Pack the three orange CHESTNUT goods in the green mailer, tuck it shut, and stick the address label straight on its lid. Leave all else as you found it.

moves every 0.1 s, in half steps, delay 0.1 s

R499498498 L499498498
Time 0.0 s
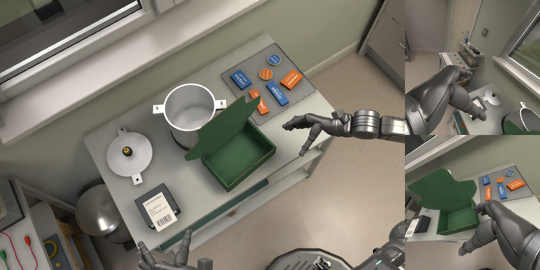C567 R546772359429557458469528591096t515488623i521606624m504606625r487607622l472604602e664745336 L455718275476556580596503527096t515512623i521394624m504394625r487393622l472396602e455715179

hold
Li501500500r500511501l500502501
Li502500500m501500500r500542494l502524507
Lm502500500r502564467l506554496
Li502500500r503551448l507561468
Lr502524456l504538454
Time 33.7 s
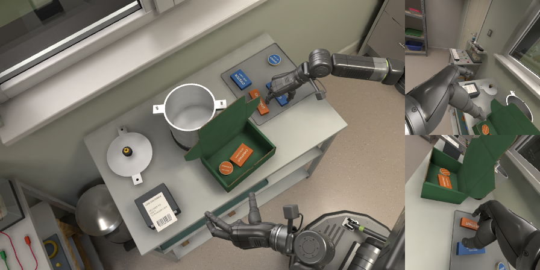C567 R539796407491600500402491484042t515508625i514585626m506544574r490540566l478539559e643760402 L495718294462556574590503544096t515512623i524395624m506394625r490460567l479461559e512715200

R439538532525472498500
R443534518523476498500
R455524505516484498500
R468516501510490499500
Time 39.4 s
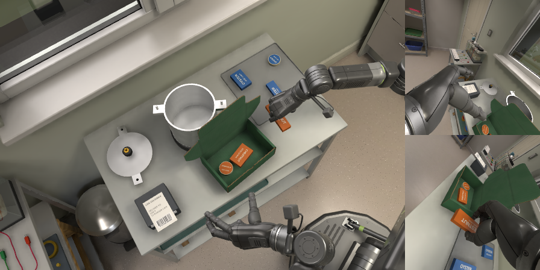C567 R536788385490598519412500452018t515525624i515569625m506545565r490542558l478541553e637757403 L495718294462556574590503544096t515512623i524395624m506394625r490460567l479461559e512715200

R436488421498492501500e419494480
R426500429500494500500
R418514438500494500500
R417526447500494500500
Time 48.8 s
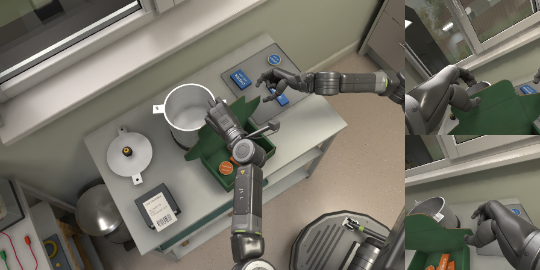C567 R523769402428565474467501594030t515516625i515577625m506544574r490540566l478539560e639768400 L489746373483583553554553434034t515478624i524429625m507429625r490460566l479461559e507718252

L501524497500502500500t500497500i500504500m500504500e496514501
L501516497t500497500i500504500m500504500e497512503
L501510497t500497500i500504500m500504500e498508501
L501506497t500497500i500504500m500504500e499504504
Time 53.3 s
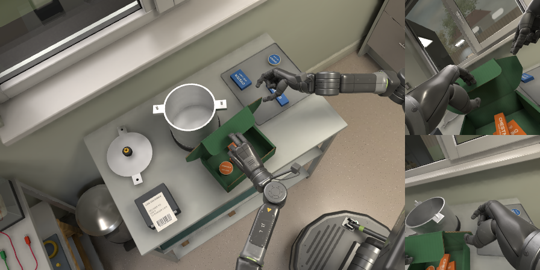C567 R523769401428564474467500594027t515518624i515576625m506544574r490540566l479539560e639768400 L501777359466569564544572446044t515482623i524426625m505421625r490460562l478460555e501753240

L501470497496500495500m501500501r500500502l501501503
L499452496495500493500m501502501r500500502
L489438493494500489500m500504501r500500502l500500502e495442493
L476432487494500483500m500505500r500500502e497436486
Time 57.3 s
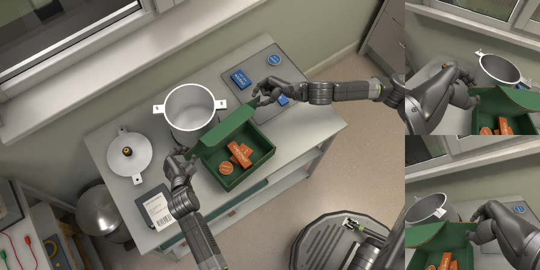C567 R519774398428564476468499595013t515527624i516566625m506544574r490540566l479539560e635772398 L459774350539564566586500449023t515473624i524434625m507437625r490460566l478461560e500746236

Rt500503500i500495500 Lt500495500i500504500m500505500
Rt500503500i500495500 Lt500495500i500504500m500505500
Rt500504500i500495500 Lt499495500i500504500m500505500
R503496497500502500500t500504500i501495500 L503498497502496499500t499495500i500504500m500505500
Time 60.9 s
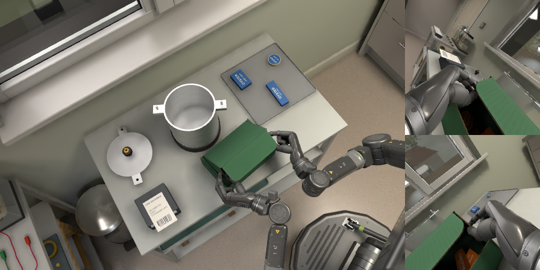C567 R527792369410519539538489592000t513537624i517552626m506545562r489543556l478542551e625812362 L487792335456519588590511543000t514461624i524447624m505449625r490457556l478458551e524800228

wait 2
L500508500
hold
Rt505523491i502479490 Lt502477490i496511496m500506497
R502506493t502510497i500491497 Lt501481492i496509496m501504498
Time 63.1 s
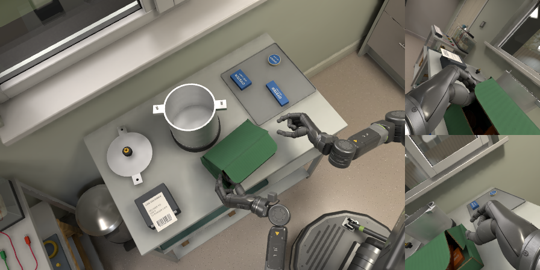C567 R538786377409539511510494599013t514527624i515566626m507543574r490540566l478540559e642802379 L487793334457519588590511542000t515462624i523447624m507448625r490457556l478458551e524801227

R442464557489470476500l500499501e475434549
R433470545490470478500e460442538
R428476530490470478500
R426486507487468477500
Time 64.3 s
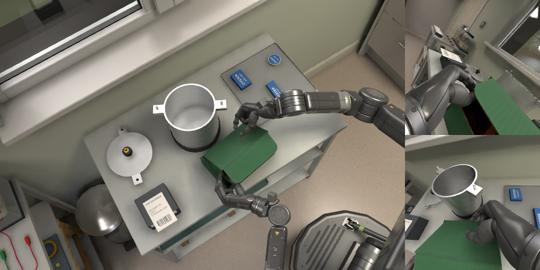C567 R501780371451570448450526583013t514527624i515566626m507543574r490540566l478539560e610775388 L487793334457520588590511542000t515462624i523447624m507448625r490457556l478458551e524801227

R485514471495490493500
R498514482499496496500
R505508490
R505506496
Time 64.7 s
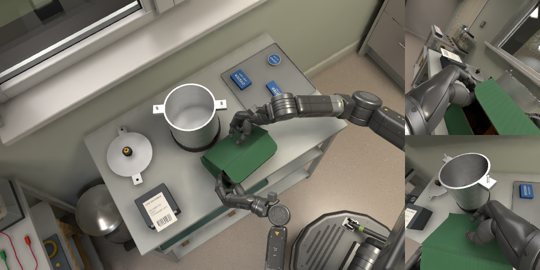C567 R499784365458571444446531579012t515527624i515566626m507543574r490540566l478539560e604774385 L487793334457520588590511542000t515462624i523447624m507448625r490457556l478458551e524801227

R504502499
Rt499499500
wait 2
L500498500t501494498i500502500m499500500
Rt498498500 Lt500499500i500501500m499500500
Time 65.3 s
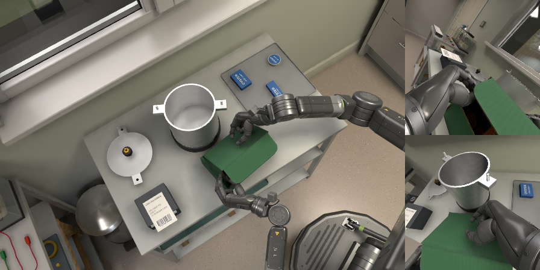C567 R499784365458571444447531579012t516528624i515566626m507543574r490540566l478539560e605775385 L487794334457520588590511542000t515462624i523447624m507448625r490457556l478458551e524801227

Lt500501500i500499500m500499500
R504500499 L500502500t500501500i500498500m501498500
R504502499t497498501 Lt500501500i500497500m501497500
R504502499 L503500497500502500500t500502500i500497500m500497500
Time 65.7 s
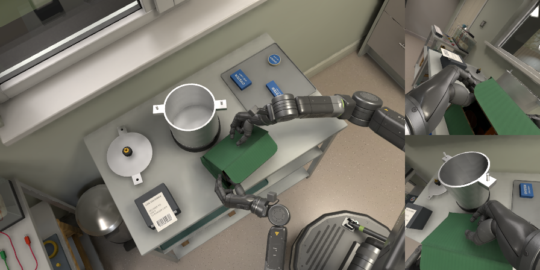C567 R499784365458571444447531579012t516528624i515566626m507543574r490540566l478539560e605775385 L487794334457520588590511542004t515465625i523446624m507446625r490457556l478458551e524801227

L507498491500508500500t500507499i500492500m500491500r500502502l500501502
Rt496498500 L511496483500516500500t500508499i500490501m500489500r500501504l500501503e503498461
L514494474500524500500r500502507l501502506e504496441
L516494467496530501500l500501504e498482424
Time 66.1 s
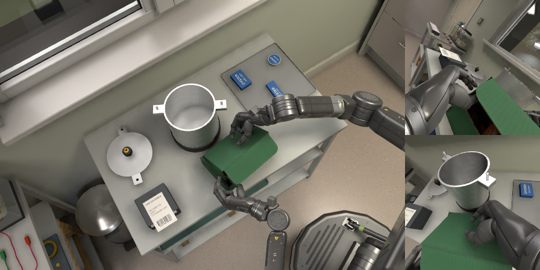C567 R499784365458571444447531579012t516527625i515566626m507543574r490540566l478539560e605775385 L488794332464521591593511535020t515471624i523437625m507436625r490458558l478459553e524800223

L511490460492530507500i501498500r500500504l500500502e488462419
Rt495498500 L505486456489526510500r500500502l500500502e484448421
L501480455482522515500r500500502
L495470457478518521500
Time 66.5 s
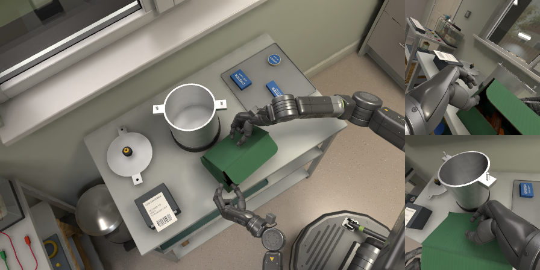C567 R499784365458571444447531579012t516527624i515566626m507543574r490540566l478539560e605776385 L490793324481525595597517516024t515473624i524434625m507434625r490459564l478460557e522794207

L495458463473514525500r500500502l501500502
L499450473473512525500r500501501
L505442483473510525500r500501501
L511438494471512525500l500501501
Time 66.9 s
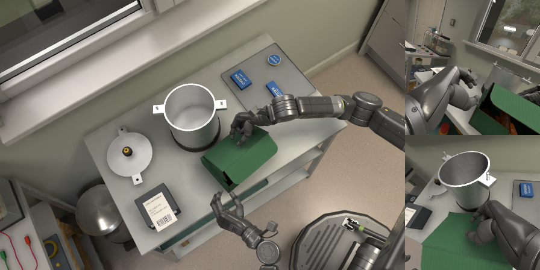C567 R499784365458571444447531579012t515527624i515566626m507543574r490540566l478539560e605775385 L490785317484539591594535501024t515473624i524434625m507434625r490459566l479460559e518781197

L518440504471512525500e473446501
L524446513472512527500e472454512
Rt495498500 L531462521473510527500e475470524
L539476526473512525500
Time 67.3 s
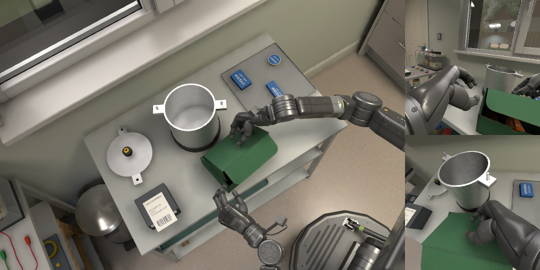C567 R499785365458571444447531579013t515527624i515566626m507543574r490540566l478539560e605776385 L493774318482554583585551485024t515473624i524434625m507434625r490460566l478461560e513771196

L545494531473512525500
L548506534473512525500
L551514535473510525500
Rt496498500 L551514537472510527500
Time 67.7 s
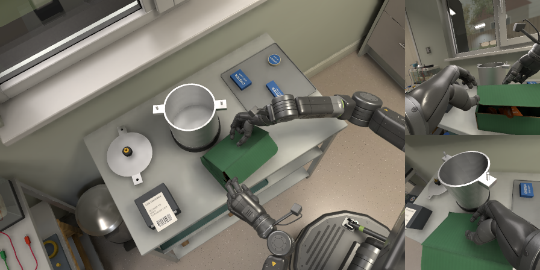C567 R499784365458571444447531579013t515527624i515566626m507543574r490540566l478539560e605776385 L502774324478565573573560468024t515473624i524434625m507434625r490460566l478461560e509769204

L553512541472512527500
L553512541473512525500e482496568
L546514539476510521500e485494565
L539518537478510521500e490498561
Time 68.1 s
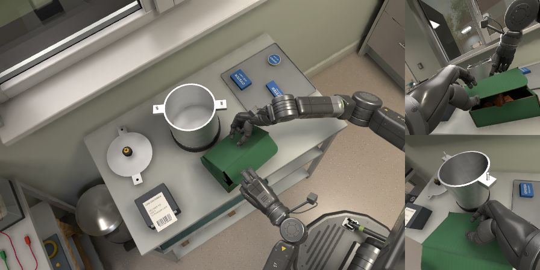C567 R499785365458571444447531579013t515527624i515566626m507543574r490540566l478539560e605776385 L512778331470573561559565451024t515473624i524434625m507434625r490460566l478461560e506769217

R504500499 L528524530485508518500e497508546
R504502499 L515530524493504515500e504518530
R506504498503500501500 L505536519502502512500e509528514
R505504496 L497538516508500512500e513534502
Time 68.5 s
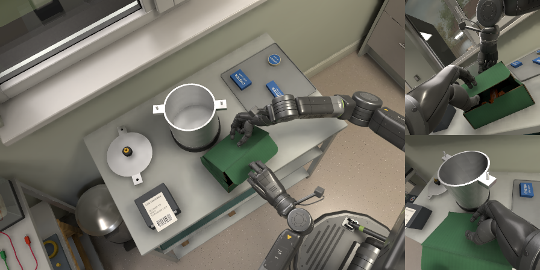C567 R499785365458571444447531579013t515527624i515566626m507543574r490540566l478539560e605776385 L516784337463574556548567443024t515473624i524434625m507434625r490460566l478461560e505771227

R505506496503498503500 L491538512513500512500e515536495
R503504497503498503500t497499500 L488536513515500512500m499499501
R503508497505500502500t498499500 L488534515515500512500
R503508497505500502500 L488530515512500510500
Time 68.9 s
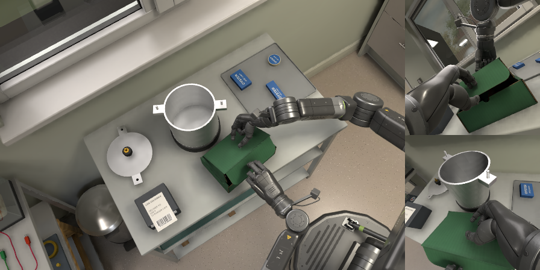C567 R500786364457571445446528579013t514526624i515566626m507543574r490540566l478539560e606777385 L514790340458567562543574448024t515473624i524434625m507435624r490460566l478461560e508778227

R503510497506500504500 L490528512510500509500m500497501
R504512499506500506500t499500500 L493526509509500507500
R506514498509500507500 L497526503506500506500i500499501
R505518496511500507500t499501500 L500524500m500497501
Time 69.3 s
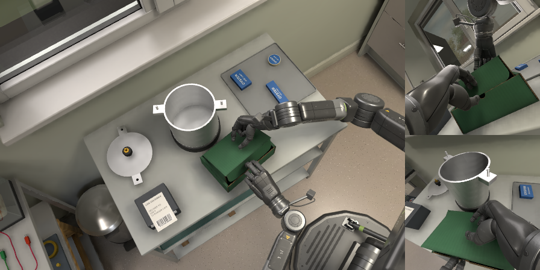C567 R500788364455572448445523580014t514526624i515566626m507543574r490540566l478539560e608778385 L512797342454558567537581455024t515473624i524435625m506435625r490460566l478461560e511784227

R503520497512500509500 L502520495m500497502
R503522497512500509500 L506516487502500499500i499498500m500496501
R503524497513500508500 L507510478m501496501e502498482
R502522495514500510500 L509502471i500499500
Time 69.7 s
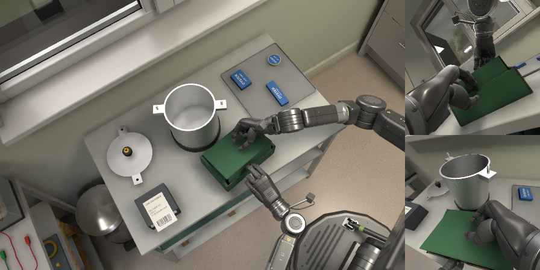C567 R501791364451574453444515581013t516526625i515566626m507543574r490540566l478539560e610782385 L513801341453557568536582456024t515473624i524434626m506434625r490460566l478461560e513787225

R503520497514502510500 L509496471m500501500
R503524497514502510500t497502499 L508496476i501501500m500502499
R501524497514500510500 L505496485i500501500
R502524499514500510500e515516499 L504498492
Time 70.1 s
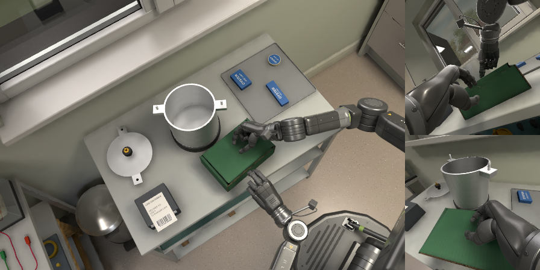C567 R501796363446575461444502583014t516526624i515566626m507543574r490540566l478539560e613785384 L514801336454557568537582456026t515473624i524433625m506433625r490460566l478461560e513786220

R502520499512500509500t497502500e513512500 Lm500501500
R503514501508500506500t497503500
R501510502505500502500
R498502501
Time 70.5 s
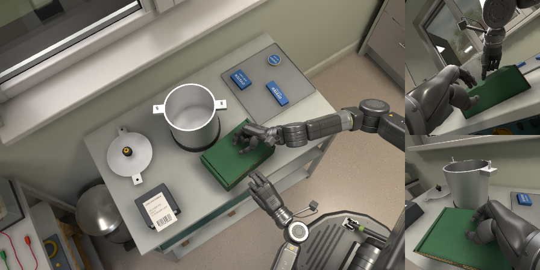C567 R501798363442574466443494582013t517527624i515566626m507543574r490540566l478539560e615787384 L515801335454557568537582456025t515473624i524434625m507433625r490460566l478461560e513786219

R498494501t495502499
R498484501
R501478502t495502499
R502476499t499500500
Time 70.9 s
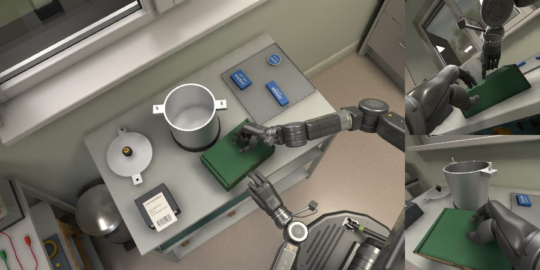C567 R501798364443575466443494582011t513529624i515566626m507543574r490540566l478539560e615787384 L514801335454557568537582456025t515473624i524434625m507434625r490460566l478461560e513786219

R504484499501500502500t502499501
Rt503498501
R500496500
hold
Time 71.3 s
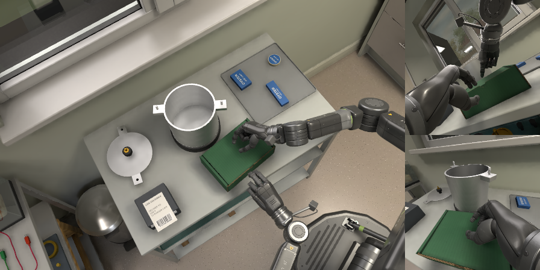C567 R501795364442574467444493582012t514528625i515566626m507543574r490540566l478539560e614786384 L514801335454557568537582456025t515473624i524434625m507434625r490460566l478461560e513786219

Rt501500500
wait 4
L492494494498500501500t500504500i500496500m500496500
L481490488
L463484475497502499500
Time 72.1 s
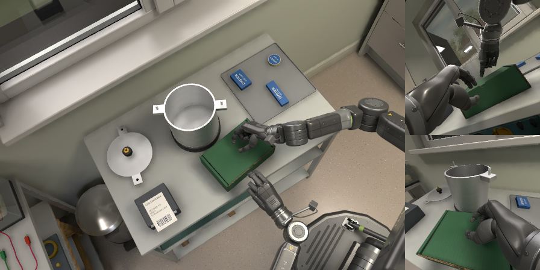C567 R501795364442574467444493582012t515527625i515566626m507543574r490540566l478539560e614786384 L514801335454557567537582456026t515474624i524433625m507433625r490460566l478461560e513785219

R505496502 L449482465495502498500e487454452
R510492509499498498500 L431476455495504498500e487440439
R516486520499496496500 L418474449492504496500e492436431
R523480530500496494500 L410474445492504496500e500438430
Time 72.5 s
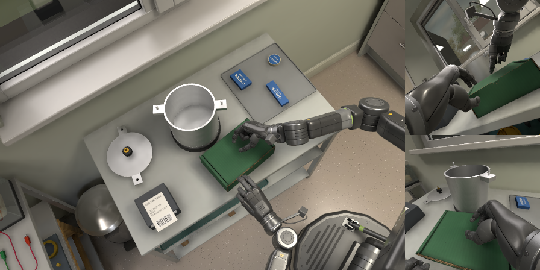C567 R501794364442574466443493582012t515527625i515566626m507543574r490540566l478539560e615785385 L504798329455560567537580453032t514477624i524430625m507430625r490460566l478461560e511777210

R529476539500494494500 L408474446492502496500e505442437
R533474545499492492500 L406476446492502496500e508446446
R534474547497492492500 L409478448492504496500e509454454
R529476540498494494500 L407478448492504496500
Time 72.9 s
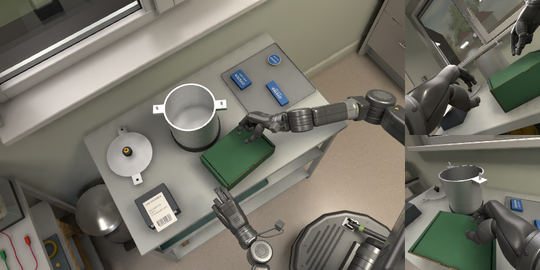C567 R507791371448577464440496580012t515527625i515566626m507543574r490540566l478539560e620781390 L484793318458565564538576447032t514477624i524430625m507430625r490460566l478461560e511765197

R523484530500494494500 L409482448492502496500
R516484520 L407482448493502498500
R510492511499498498500 L407486448493504498500
R506498504 L407494448492504496500
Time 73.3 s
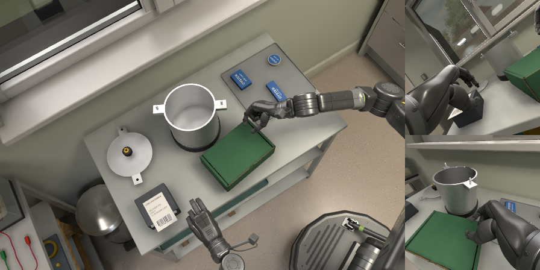C567 R512787378452579461436499577012t515527625i515566626m507543574r490540566l478539560e624777394 L465790307461569561538572443032t514477624i524430625m507430625r490460566l478461560e513758190

L411502453492502496500
L423516462493502498500
L439528471496502499500
L458536483
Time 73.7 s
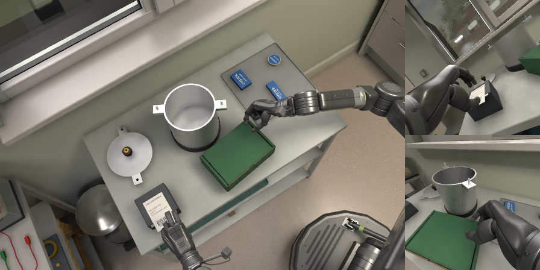C567 R512787379452579461436500577012t515527625i515566626m507543574r490540566l478539560e625777394 L446791298464573559538569438032t514477624i524430625m507430625r490460566l478461560e513759190

L473534497501500502500
L484528510506502504500
L490524514509500507500
L495516515512500509500
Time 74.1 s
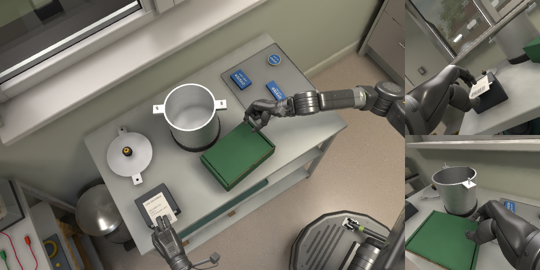C567 R512787379452579461436500577012t515527625i515566626m507543574r490540566l478539560e625777394 L439798297465572560537569438032t514477624i524430625m507430625r490460566l478461560e514769194

L495506510512498509500
L496502508510498505500
L498500507508500504500
L499498504503500503500
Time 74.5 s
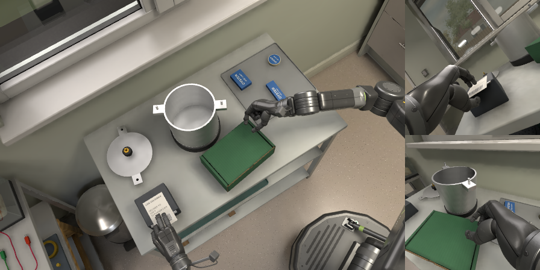C567 R512787379452579461436500577012t515527625i515566626m507543574r490540566l478539560e625777394 L437801299461566564534575443032t514477624i524430625m507430625r490460566l478461560e517781199

L501498502
hold
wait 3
R504498501 L503494501
hold
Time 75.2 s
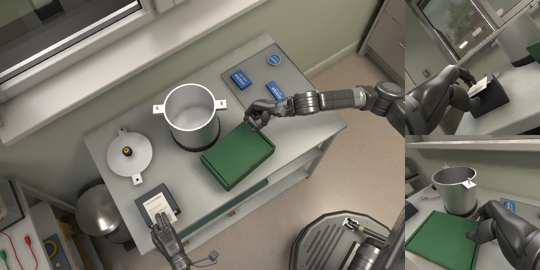C567 R512787379452579461436500577012t515527625i515566626m507543574r490540566l478539560e625777394 L437801300460564566533577445032t514477624i524430625m507430625r490460566l478461560e517783200

L503496501
R503496501
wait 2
L504496499t501496501i500505500m500505500
L504494499
